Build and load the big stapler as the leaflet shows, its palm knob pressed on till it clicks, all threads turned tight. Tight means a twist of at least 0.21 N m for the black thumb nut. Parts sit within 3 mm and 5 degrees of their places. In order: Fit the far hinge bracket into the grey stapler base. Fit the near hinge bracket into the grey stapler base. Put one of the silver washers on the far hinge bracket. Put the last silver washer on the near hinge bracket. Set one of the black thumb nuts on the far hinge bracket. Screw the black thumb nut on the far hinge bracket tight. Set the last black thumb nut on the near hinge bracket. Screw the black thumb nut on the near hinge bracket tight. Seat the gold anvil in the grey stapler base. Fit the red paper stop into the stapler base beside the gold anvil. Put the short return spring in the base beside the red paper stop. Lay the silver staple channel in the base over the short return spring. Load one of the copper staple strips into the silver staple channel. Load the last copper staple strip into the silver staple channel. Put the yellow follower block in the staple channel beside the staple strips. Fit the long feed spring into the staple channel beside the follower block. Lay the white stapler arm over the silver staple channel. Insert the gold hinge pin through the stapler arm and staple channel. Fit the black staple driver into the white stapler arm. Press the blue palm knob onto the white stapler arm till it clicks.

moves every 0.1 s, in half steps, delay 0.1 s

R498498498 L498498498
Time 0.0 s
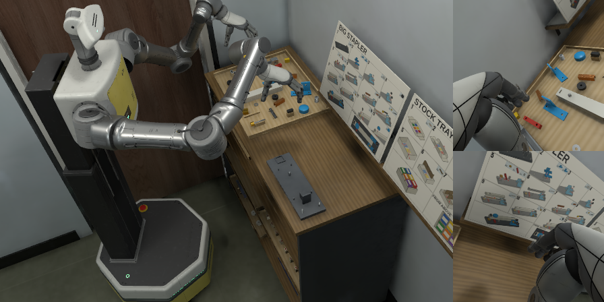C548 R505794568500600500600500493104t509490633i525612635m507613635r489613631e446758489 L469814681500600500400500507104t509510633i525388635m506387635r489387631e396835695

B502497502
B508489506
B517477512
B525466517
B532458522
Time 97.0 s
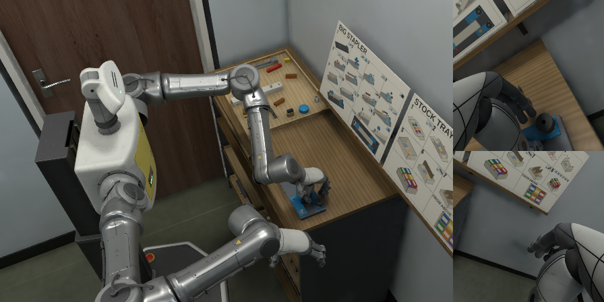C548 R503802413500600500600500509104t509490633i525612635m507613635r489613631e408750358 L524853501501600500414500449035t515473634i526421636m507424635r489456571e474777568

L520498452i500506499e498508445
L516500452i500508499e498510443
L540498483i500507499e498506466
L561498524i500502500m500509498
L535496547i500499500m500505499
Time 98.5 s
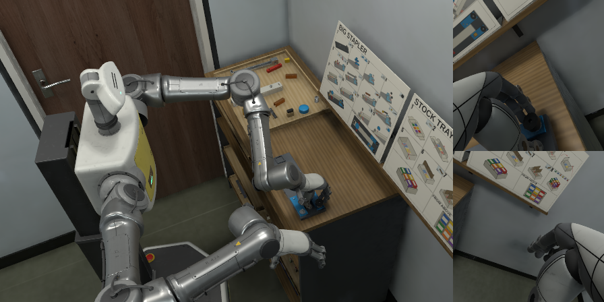C548 R503802413500600500600500509104t509490633i525612635m507613635r489613631e408750358 L527853495500600500414500448038t514474634i526422635m506417636r489456571e474778561

L561498524i500501500m500510498e501504492
L534498545m500505499
L490498546i500498500m500501500
L472500550
L477498555t501495500m500499501
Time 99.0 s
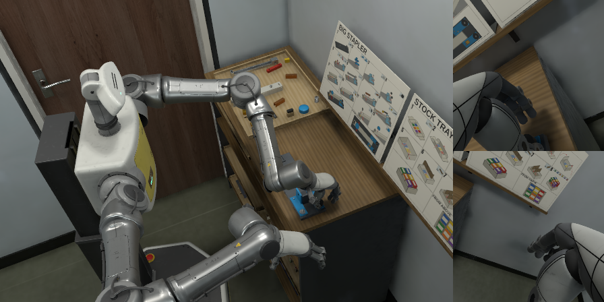C548 R503802412500600500600500509104t509490633i525612635m507613635r489613631e408750358 L533854498500600500414500449040t513481635i526424635m507425635r489456571e474778567

L457500520t501492499e498496525
L435500475t501492499e501498486
L459498454t500498500
L504498457t500501500
L522498451i500506499
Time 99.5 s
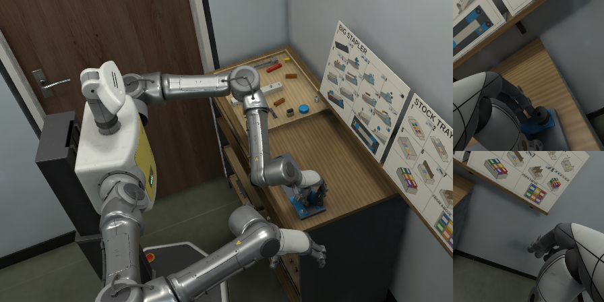C548 R503802413500600500600500509104t509490633i525612635m507613635r489613631e408750358 L524854499500600500414501448036t515473634i525417636m507424636r489456571e474777566

L518498452i500509499
L538498483i500507499
L561498524i500501500m501509497e498502498
L535498547m500505498
L490496546i500498501m500501500
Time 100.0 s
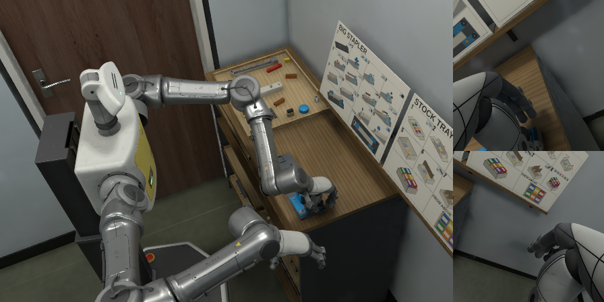C548 R503802412500600500600500509104t509490633i525612635m507613635r489613631e408750358 L535854496500600500414500449034t514476634i525425635m507425635r489456571e474778561

L472498550
L477498555t501495500i500499500m500499501
L457500520t501492500m500499500e498496525
L435500475t501492500e501498486
L459498453t500498500
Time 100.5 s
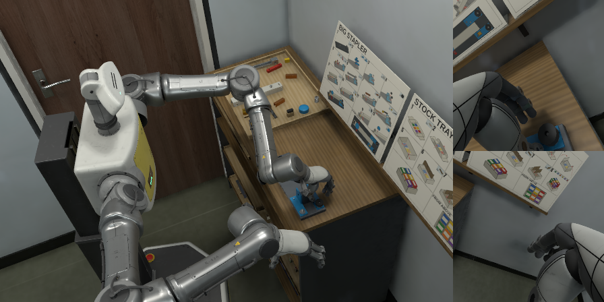C548 R503802414500600500600500509104t509490633i525612635m507613635r489613631e408750358 L527854503500600499414500449034t514475634i526424635m507424635r489456571e474777570

L504498457t500501500
L522498451i500506500
L514498453i500509499
L508498490i500507499m501505499
L510498533i500501500m501510498
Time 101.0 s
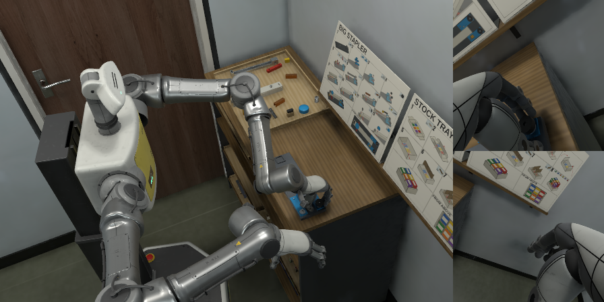C548 R503802413500600500600500509104t509490633i525612635m507613635r489613631e408750358 L528854493500600500414500449037t514474634i525426635m507417637r489456571e474779561

L507498541m500510498e501496530
Li500498500m499507498
Lm499500500
Lm500498501
Lm500497501
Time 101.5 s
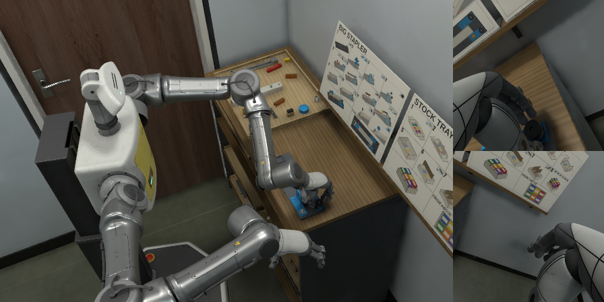C548 R503802413500600500600500509104t509490633i525612635m507613635r489613631e408750358 L529854498500600500414500449033t514475634i525424635m507426635r489456571e474778565

L498498502
L499498504
hold
hold
hold
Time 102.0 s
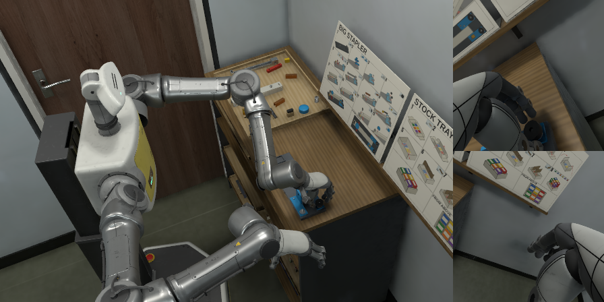C548 R503802413500600500600500509104t509490633i525612635m507613635r489613631e408750358 L529854498500600500414500449034t514475634i525424635m507424635r489456571e474778565

L469498508
L447500512
L470500501
L509500482
L521500458i499509499
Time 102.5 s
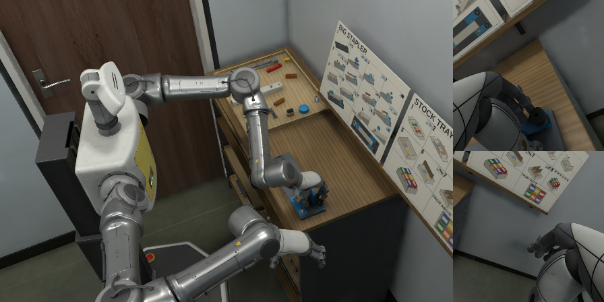C548 R503802413500600500600500509104t509490633i525612635m507613635r489613631e408750358 L525854498500600500414500448037t514475634i525418636m507424635r489456571e474778566

L517500450i500509499e498502441
L540498483i500508499
L561498526i500501500m501508498
L535498549i500498501m500505499
L490498546m500501500
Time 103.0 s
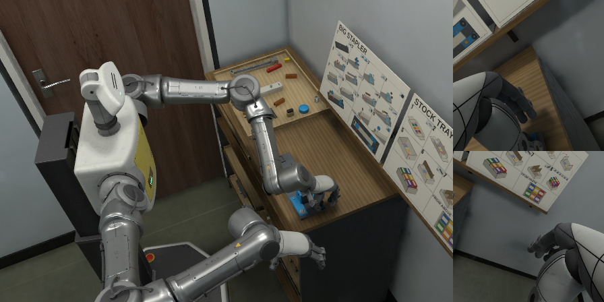C548 R503802412500600500600500509104t509490633i525612635m507613635r489613631e408750358 L535854496499600500414499449036t514478635i525426635m507424635r489456571e474779562

L475498551i500498500
L477498555t501492499m500499500
L457500520t502490499e501494518
L434500473t502491499e501498486
L461498452t500499500e501502461
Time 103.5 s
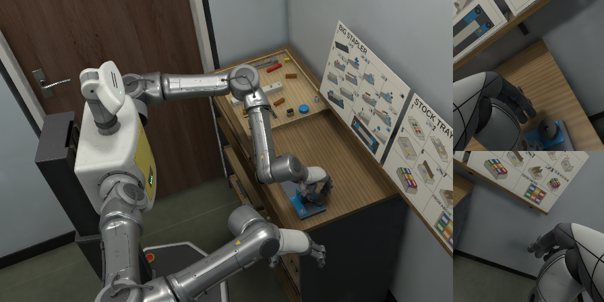C548 R503802414500600500600500509104t509490633i525612635m507613635r489613631e408750358 L525854502500600500414500449032t515472634i525424635m507424635r489456571e474777570

L506496456t500502500e500504453
L522498453i501505499
L518500454i501508499
L540498485t500501500i500506499
L561498524i500501500m501508499
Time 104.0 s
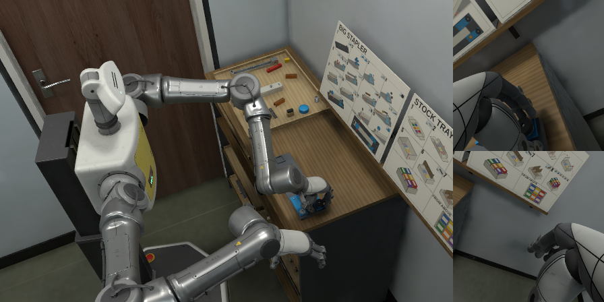C548 R503802413500600500600500509104t509490633i525612635m507613635r489613631e408750358 L530854493500600500414500449035t514474634i526425635m507421636r489456571e474779559

L535496547
L490498546m500501500e503494538
L473500554i500499500e502490546
L478498557t501493499m500499500
L457500520t502491499m500499500
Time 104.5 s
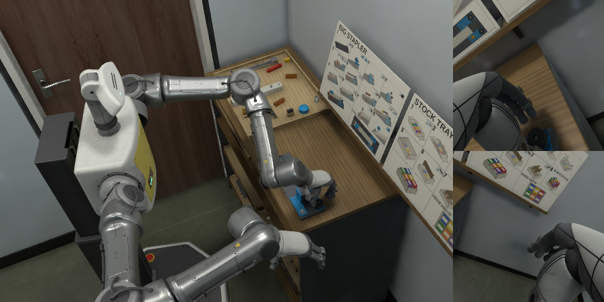C548 R502802413500600500600500509104t509490633i525612635m507613635r489613631e408750358 L531854505500600500414500449036t514477634i526424635m507424635r489456571e474777570

L435500475t501492499
L461500454t500498500
L507496458t500501500
L522498451i500505500e500502441
L518498452t500502500i500508499
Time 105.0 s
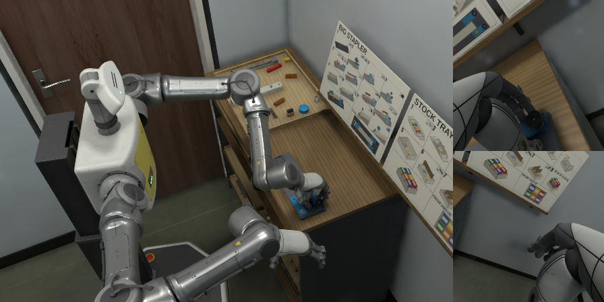C548 R503802413500600500600500509104t509490633i525612635m507613635r489613631e408750358 L527854496500600500414500448037t515474634i526420636m507420636r489456571e474778563

L540498485i500506499m500504499
L561498526i500501500m500509499
L537496548i500499500m500505499
L490496546m500501500
L473498552t500498500i500499500m500499500e501490549
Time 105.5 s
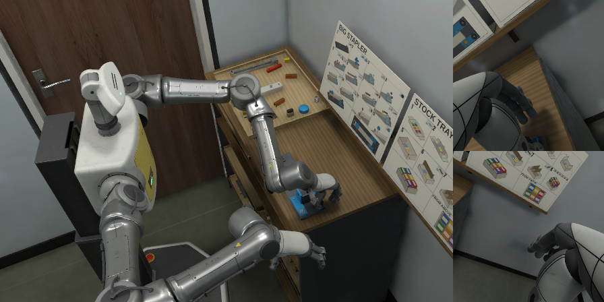C548 R503802412500600500600500509104t509490633i525612635m507613635r489613631e408750358 L534854497500600500414500449039t513480634i526425635m507425635r489456571e474779564

L478498557t501494500
L461498521t501491500
L439500474t501492499
L463500454t500498500
L505498460t500501500
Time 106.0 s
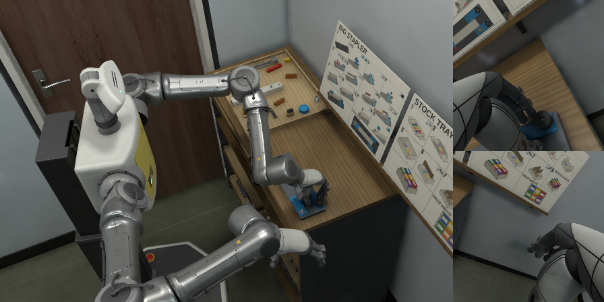C548 R503802413500600500600500509104t509490633i525612635m507613635r489613631e408750358 L524854500500600500414500448034t515473634i525420636m507424635r489456571e474778568

L519498458
L517498458i501506499e499502449
L536498487t500501500i500506499e499500470
L557498522i500502500m501507498e501502494
L532498541i500499500
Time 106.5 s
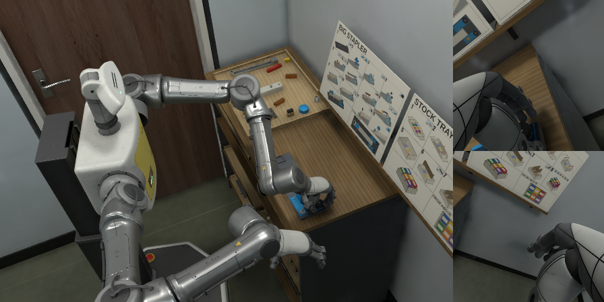C548 R503802412500600500600500509104t509490633i525612635m507613635r489613631e408750358 L535854496499600500414500449036t514477634i526425635m507424635r489456571e474779560

L491498540m500501500
L478496547i500499500
L485498550t501494499
L488498514t501492499
L485498472500498500500t502491499
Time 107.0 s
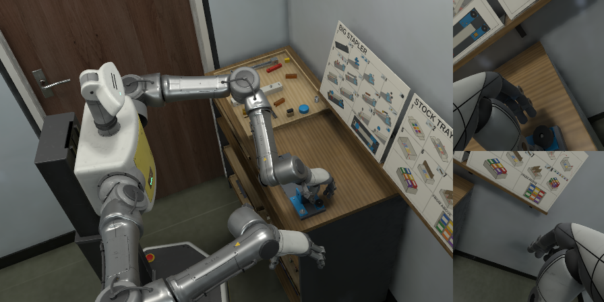C548 R502802413500600500600500509104t509490633i525612635m507613635r489613631e408750358 L531854503500600500414500449036t514476634i526424635m507424635r489456571e474778569

L487498462500486500500t501494499
L494496479500474500500e500508453
L498498498500466500500t500499500e499508460
L497498505500466500500
L497498505500466500500t500501501
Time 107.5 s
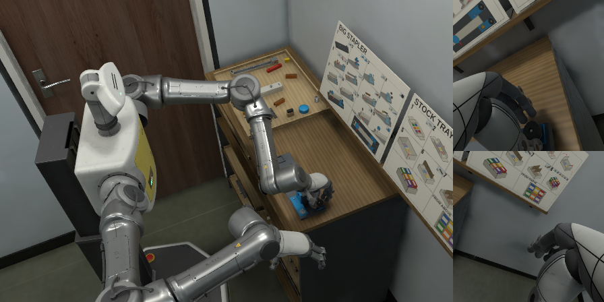C548 R503802413500600500600500509104t509490633i525612635m507613635r489613631e408750358 L530854498500600500429500430032t515473634i526424635m507424635r489456571e474780560

L498498502500466500500t500501500
L498498500500466500500t500501500m500499500
L498498500502468500500t500501500
L498498500502480500500
hold
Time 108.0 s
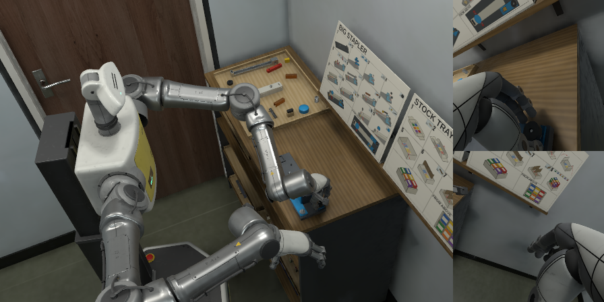C548 R503802413500600500600500509104t509490633i525612635m507613635r489613631e408750358 L530854498500600500448500414034t514474634i526424635m507423635r489456571e473783552

hold
hold
L498498500500500498500t500498500i500501500m500502500
Lt501495500i500504500m500505500
L496498499
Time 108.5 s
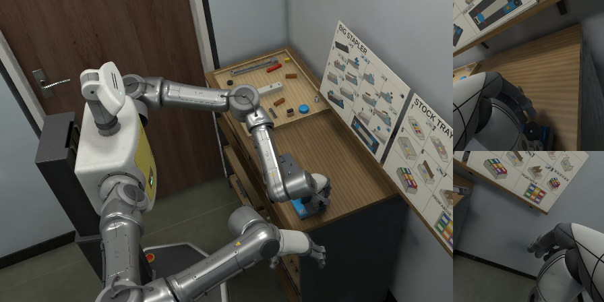C548 R503802413500600500600500509104t509490633i525612635m507613635r489613631e408750358 L530854498500600500448500414030t515472634i526425635m507426635r489456571e473783552

Lt501496500i500504500m500505500
Lt500501500i500504500m500505500
Li500504500m500505500
Li500504500m500501500
Li500504500
Li500504500
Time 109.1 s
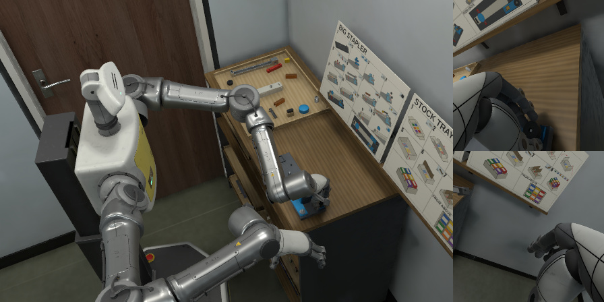C548 R503802413500600500600500509104t509490633i525612635m507613635r489613631e408750358 L530854498500600500448500415024t515472634i526433635m507431636r489456571e473783552

Li500504500
L496498503500514500500t501492498i499503499m500504498e503492504
L496498503500528500500t502476493i498510496m500512495r500500497
L496498503500538500500t504464486i497517493m499518492
L496498503498538500500t503472490i497514495m499514494r500500497
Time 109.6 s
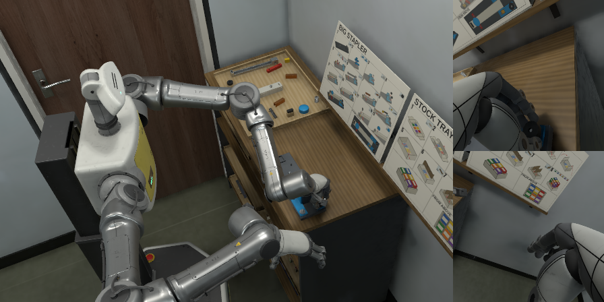C548 R503802413500600500600500509104t509490633i525612635m507613635r489613631e408750358 L530854498500600500438501422018t516468634i526435635m507433635r489456570e473781556

L498498502498538500500t503469487i497516494m499515493r500500497
L496498503500538500500t504465485i497518493m500517492r500500497
L496498503500540500500t504462482i497520491m500519490r500500497e502486532
L498498502500540500500t504462482r500499497
L499498504500538500500t504462482r500499497
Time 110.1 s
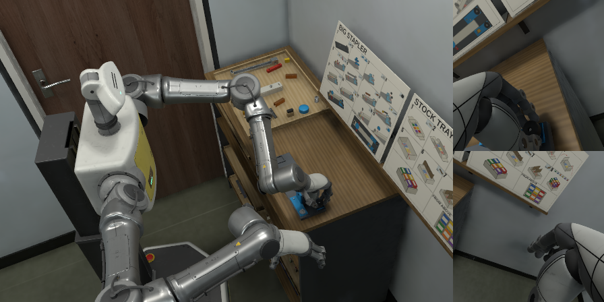C548 R503802413500600500600500509104t509490633i525612635m507613635r489613631e408749358 L530854498500600500415500447017t516467633i527436635m507433635r489456565e474778565

L499498504498538500500t504462482i495519492r500499497
L499498504498540500500t504462482r500499497
L497498505500540500500t504462482
L497498505500538500500t504462482m499519491r500499499
L497498505500538500500t504462482r500499499e496490533
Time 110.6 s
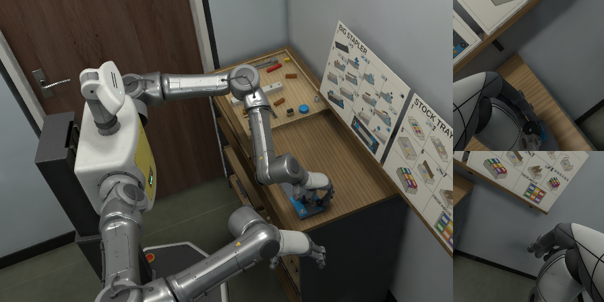C548 R503802413500600500600500509104t509490633i525612635m507613635r489613631e408750358 L529854497500600500403500478017t516467633i524435635m507433635r489455561e474777573

L499498504498540500500t504462482i498521491
L499498504500538500500t503462482
L499498504500524500500t503462482
Lt503462482i495519492
L499498504498504500500t504462482
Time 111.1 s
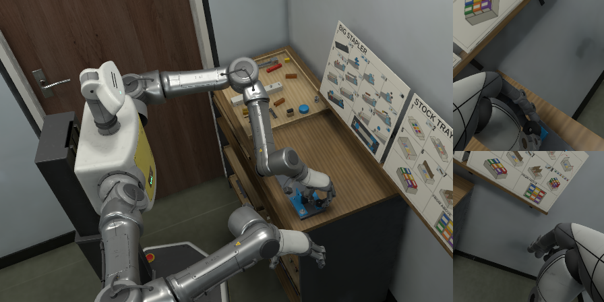C548 R503802413500600500600500509104t509490633i525612635m507613635r489613631e408750358 L529854497500600500400500504017t516467633i527436635m508432635r489454560e473775579

Lt504462482
Lt504462482
Lt502471488i498515494m498515493
L499498504t500490497i499505498m499505498
Lt500501500i500499500m501500500
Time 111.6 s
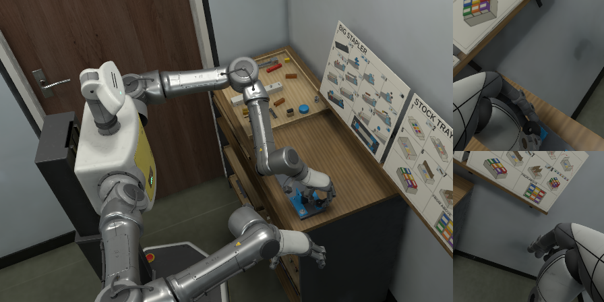C548 R503802413500600500600500509104t509490633i525612635m507613635r489613631e408750358 L529854497500600500400500505018t516468633i526435635m507432635r489454560e473775579

Lm501499500
hold
Lt500500499i500499500m500499500
Lt500502500i500497500m500497500
Lt499505500i499492500m500493500r500501503
Lt499506500i500492500r500501506
